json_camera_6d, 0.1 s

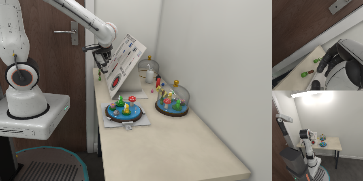R -196 -115 1122, 7 80 60, -46 -51 73, 10, tips 24 43 155, 25 89 157, 9 61 105, -14 57 94, -30 55 85. Base. Camera 1233, 9 -90 -42
{"arm": {"position": [-0.196, -0.115, 1.122], "rotation": [-0.885, 0.327, -0.332, -0.461, -0.507, 0.728], "gripper": 0.010, "thumb": [0.024, 0.043, 0.155], "index": [0.025, 0.089, 0.157], "middle": [0.009, 0.061, 0.105], "ring": [-0.014, 0.057, 0.094], "little": [-0.030, 0.055, 0.085]}, "base": [0.000, 0.000, 0.000]}

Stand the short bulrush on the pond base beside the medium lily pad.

{"arm": {"position": [-0.206, -0.121, 1.149], "rotation": [-0.848, 0.390, -0.360, -0.524, -0.503, 0.687], "gripper": 0.010, "thumb": [0.024, 0.044, 0.154], "index": [0.025, 0.089, 0.157], "middle": [0.009, 0.062, 0.105], "ring": [-0.014, 0.057, 0.093], "little": [-0.030, 0.056, 0.085]}, "base": [0.000, 0.000, 0.000]}
